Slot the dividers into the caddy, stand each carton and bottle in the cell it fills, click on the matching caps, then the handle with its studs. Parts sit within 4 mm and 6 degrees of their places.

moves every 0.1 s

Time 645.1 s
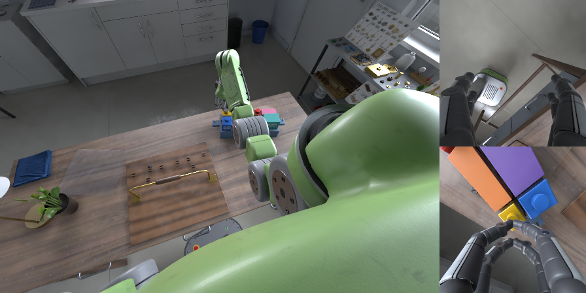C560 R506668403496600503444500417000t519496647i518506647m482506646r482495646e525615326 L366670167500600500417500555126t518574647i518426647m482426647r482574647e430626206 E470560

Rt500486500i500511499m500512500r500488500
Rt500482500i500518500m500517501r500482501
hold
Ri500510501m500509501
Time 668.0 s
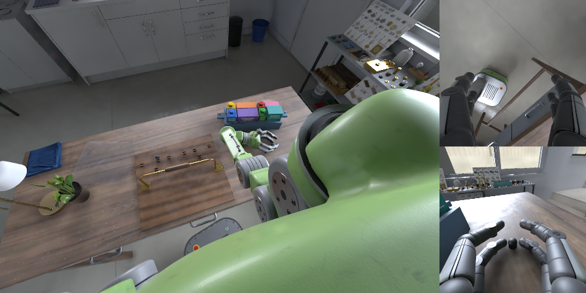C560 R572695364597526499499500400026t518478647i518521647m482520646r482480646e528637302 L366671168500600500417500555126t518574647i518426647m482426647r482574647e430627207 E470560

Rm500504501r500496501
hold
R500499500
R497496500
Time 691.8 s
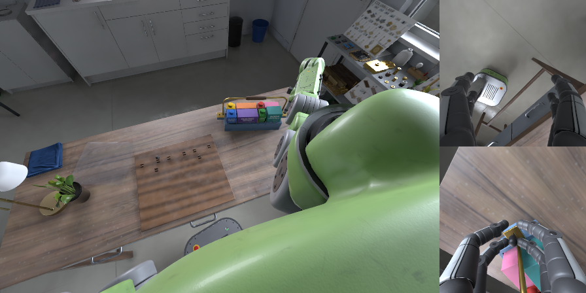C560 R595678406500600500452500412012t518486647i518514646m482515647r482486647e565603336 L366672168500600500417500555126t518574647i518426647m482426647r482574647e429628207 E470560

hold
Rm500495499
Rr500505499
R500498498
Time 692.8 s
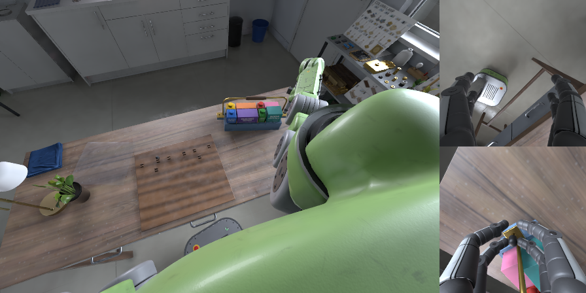C560 R595679405500600500452500412012t518486647i518514646m482514647r482485647e565604335 L366672168500600500417500555126t518574647i518426647m482426647r482574647e429628207 E470560

R499502499
R500502499
R500503499
R500504499
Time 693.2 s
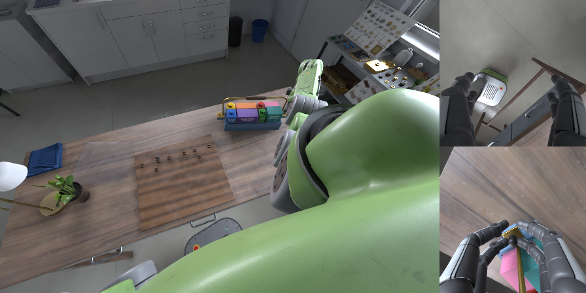C560 R595680405500600500452500412012t518486647i518514646m482514647r482485647e565604336 L366672168500600500417500555126t518574647i518426647m482426647r482574647e429628207 E470560

R500504499
hold
Rm500496498
hold
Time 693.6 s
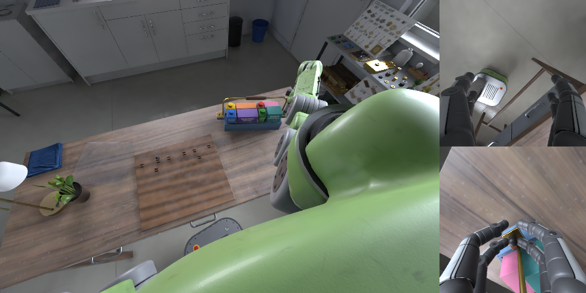C560 R595682406500600500452500412012t518486647i518514646m482514647r482485647e565604336 L366672168500600500417500555126t518574647i518426647m482426647r482574647e429628207 E470560

Rr500506498
hold
R499500499
R499502499500499500500t500499500m500496498r500505498
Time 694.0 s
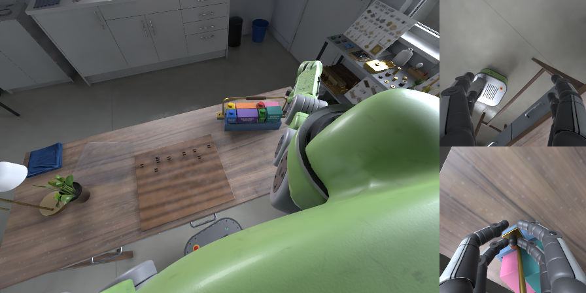C560 R595682406500600500452500412012t518486647i518514646m482514646r482486647e565604336 L366672168500600500417500555126t518574647i518426647m482426647r482574647e429628207 E470560

R499502499t500495500i500504500m500501498r500500498
Rr500499498
Rm500502499r500499499
Rm500502500r500499499
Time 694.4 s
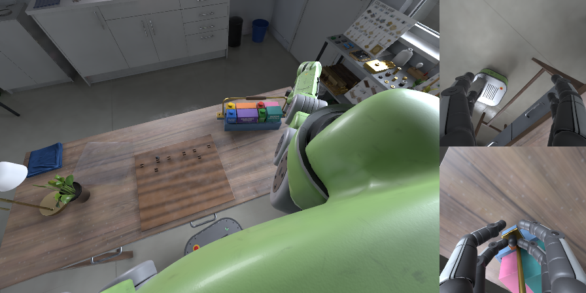C560 R594683406500600500453499412021t518481647i518518646m482515645r482484645e565604336 L366672168500600500417500555126t518574647i518426647m482426647r482574647e429628207 E470560

R500495499i500501500m500503502r500498500
R500490498r500497501
R500487498r500498502
R500488498
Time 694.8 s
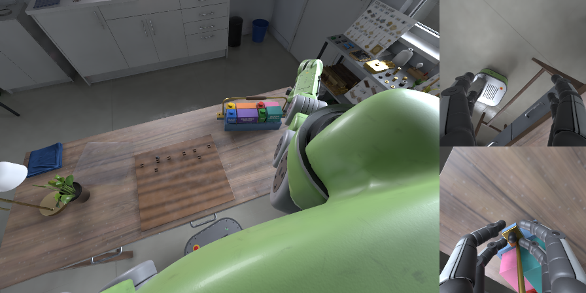C560 R594679405500600500453500412022t518481647i518519647m482519647r482482646e565604335 L366672168500600500417500555126t518574647i518426647m482426647r482574647e429628207 E470560

R500490499
hold
hold
Rt500501500r500501500
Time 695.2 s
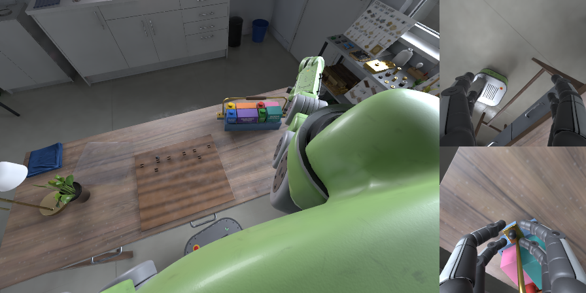C560 R594677406500600500453500412022t518481647i518519647m482519647r482482647e565603335 L366672168500600500417500555126t518574647i518426647m482426647r482574647e429628207 E470560

Rt500505500i500495500m500495500r500505500
Rr500505500
Rt500505500i500495500m500495500r500505500
Rt500505500i500495500m500495500r500505500
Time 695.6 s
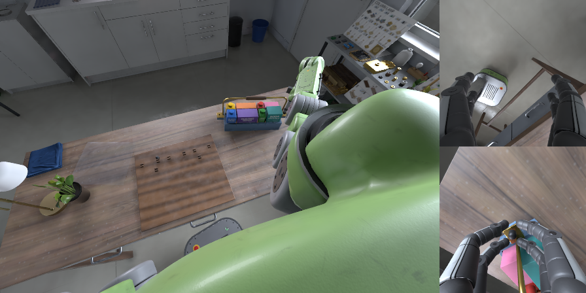C560 R594677405500600500453500412011t518487647i518514647m482514647r482487647e565603335 L366672168500600500417500555126t518574647i518426647m482426647r482574647e429628207 E470560

Rt500505500i500495500m500495500r500505500
Rt500505500i500495500m500495500r500506500
Rt500505500i500495500m500495500r500506500
Rt500505500i500495500m500495500r500505500
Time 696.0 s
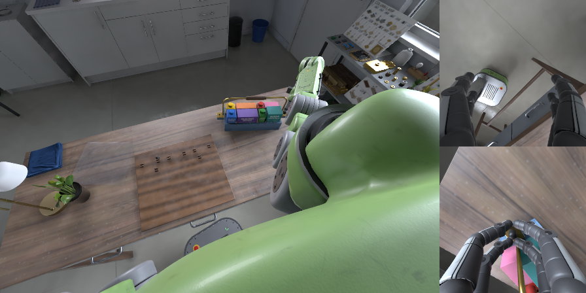C560 R594677405500600500453500412000t518494647i518508647m482508647r482493647e565603335 L366672168500600500417500555126t518574647i518426647m482426647r482574647e429628207 E470560

R500501499t500501499i500498499m500497499r500503499
R500503499t500510495i500485493m500485493r500515493
R500504499t500512494i500482491m500482491r500518491
R500505498t500506498i500492497m500492497r500509496
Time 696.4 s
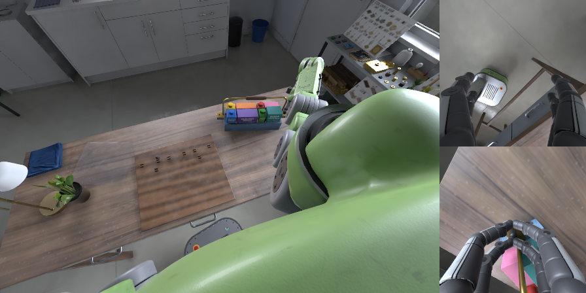C560 R595678406500600500453500412000t518495646i518506646m482506646r482495646e565603336 L366672168500600500417500555126t518574647i518426647m482426647r482574647e429628207 E470560

R500507498t500503499i500495498m500496498r500505498
R500508498i500495498
R500508498i500495498
Rt500503498i500495498r500505498
R499506497m500496499
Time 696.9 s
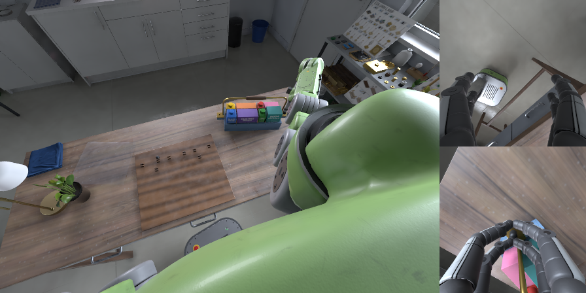C560 R595678407500600501453501412000t518495647i518507647m482506646r482494646e565603337 L366672168500600500417500555126t518574647i518426647m482426647r482574647e429628207 E470560

R499502497i500496498
R499500498m500497499
R500498498t500503499r500505498
R500497498t500501499i500498498m500499499r500503498
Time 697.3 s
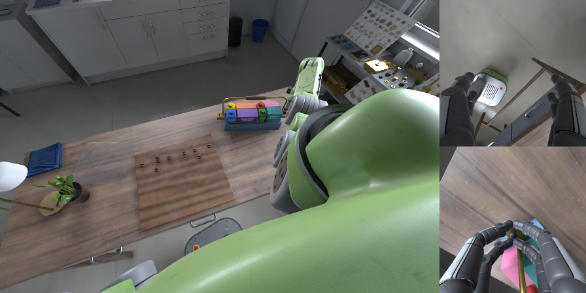C560 R594678406500600500453500412000t518494646i518507646m482506646r482493646e565604335 L366672168500600500417500555126t518574647i518426647m482426647r482574647e429628207 E470560

Rt500494500i500505500m500506500r500495500
Rt500487500i500511500m500512500r500487500
Rt500487501i500512501m500513501r500486501
hold
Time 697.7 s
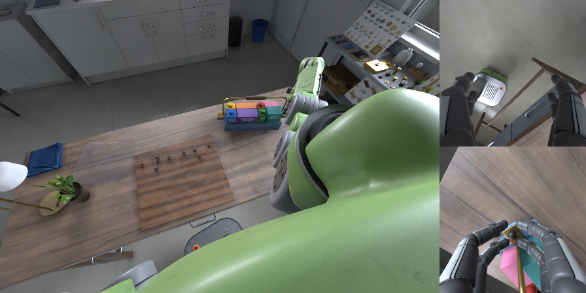C560 R595678406500600500453500412017t518483646i518516646m482516646r482484646e565603336 L366672168500600500417500555126t518574647i518426647m482426647r482574647e429628207 E470560

Rm500504500r500496500
R500502499i500501500m500501500
R500507499t500501500
R500509499r500501500
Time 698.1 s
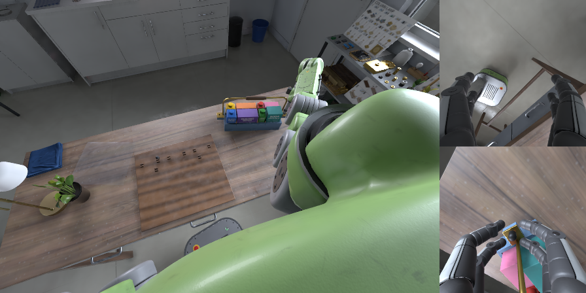C560 R594679406500600500453499412024t518480647i518519647m482520646r482480646e565604336 L366672168500600500417500555126t518574647i518426647m482426647r482574647e429628207 E470560

R500508499m500499500
R500505498
hold
R500500499
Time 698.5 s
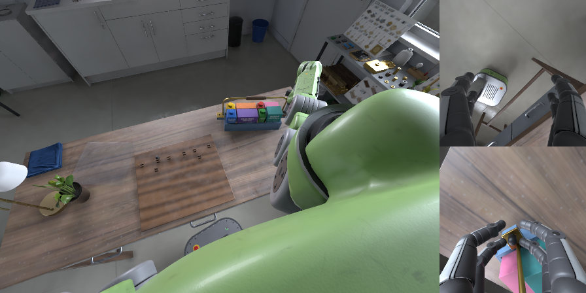C560 R594682405500600500453500412023t518481647i518519647m482519646r482481646e565604336 L366672168500600500417500555126t518574647i518426647m482426647r482574647e429628207 E470560

Rt500501500i500499500
Rt500505500i500495500m500496500r500505500
hold
Rt500501500i500499500m500499500r500501500
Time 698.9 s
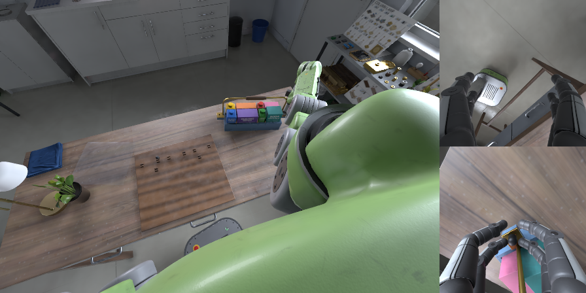C560 R594682406500600500453500412015t518485647i518516647m482517646r482484647e565604336 L366672168500600500417500555126t518574647i518426647m482426647r482574647e429628207 E470560

Rt500506498i500492498m500493498r500507498
R500498499t500501500i500499500m500498500r500502500
R500496499
R500495498
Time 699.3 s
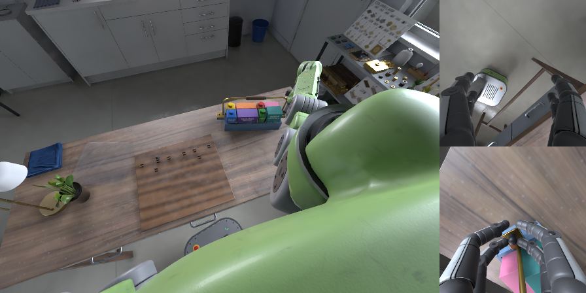C560 R594682406500600500453500412010t518487646i518513646m482515647r482485647e565604336 L366672168500600500417500555126t518574647i518426647m482426647r482574647e429628207 E470560

R500495498t500499500m500499500
Rr500502500
R500497499
hold
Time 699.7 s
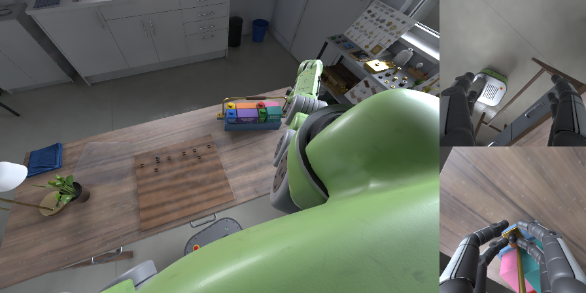C560 R595680405500600500453500412012t518486647i518514647m482514646r482485647e565604336 L366672168500600500417500555126t518574647i518426647m482426647r482574647e429628207 E470560

Rr500503499
Rt500499500r500502499
Rt500494500i500506500m500506500r500496499
Rt500494500r500494499
hold
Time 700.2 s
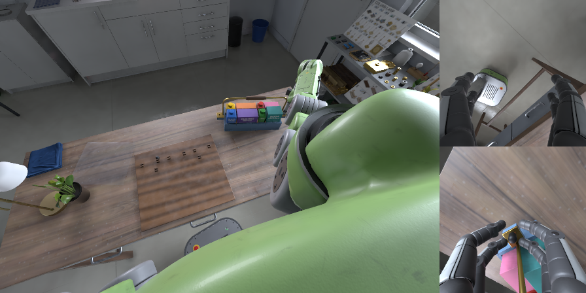C560 R594680405500600500453500412022t518481647i518519647m482519646r482482646e565604336 L366672168500600500417500555126t518574647i518426647m482426647r482574647e429628207 E470560

Rr500497500
hold
hold
R500485499t500499500i500501500m500501500
R500469499
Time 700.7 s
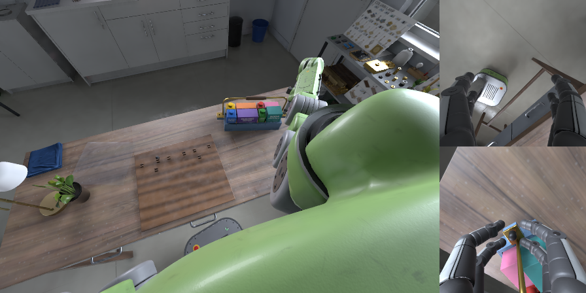C560 R595676406500600500453500412025t518479647i518520647m482521647r482480646e565604335 L366672167500600500417500555126t518574647i518426647m482426647r482574647e429628207 E470560

R500456499
R499449498
R496447497499501500500
R491451495
